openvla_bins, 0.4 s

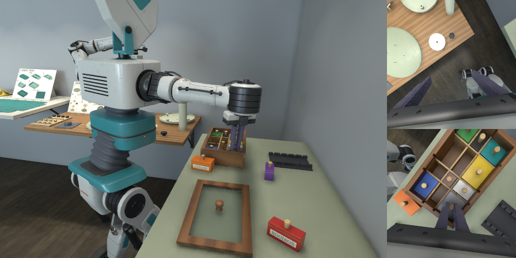R 182 80 1037, -6 91 42, 95 -8 29, 15. L -352 -269 1408, -2 95 32, 78 21 -59, 128. Camera 480, 2 -95 -32

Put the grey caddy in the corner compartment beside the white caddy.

128 133 130 128 128 128 60 128 128 128 128 128 128 255
